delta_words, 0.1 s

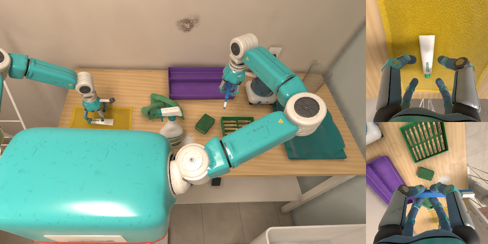R 230 689 624, 0 100 0, -89 0 -46, 18, tips 0 -16 123, 17 0 122, 0 16 123, -17 0 123. L -341 922 641, 0 100 0, 74 0 -67, 60, tips 0 36 123, 36 0 123, 0 -37 123, -36 0 122. Base. Camera 992, 6 83 56, 100 -7 0

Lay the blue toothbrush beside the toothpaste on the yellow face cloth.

R right 0 close 15t500512494i486498493m499485493r516498492 L right 0 open 1t500500500i499500500m500500500r500500500 B500499513
